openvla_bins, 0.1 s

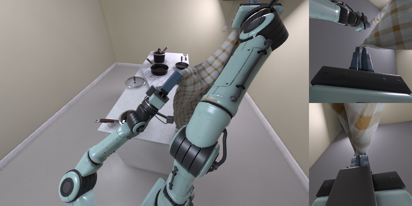R 325 -325 347, 37 -78 50, -93 -26 28, 6. L 76 -93 354, 64 -75 -19, 0 -24 97, 6. Camera 1623, 0 -72 -69

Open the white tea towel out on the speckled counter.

140 129 130 129 131 131 15 131 124 117 133 115 129 0
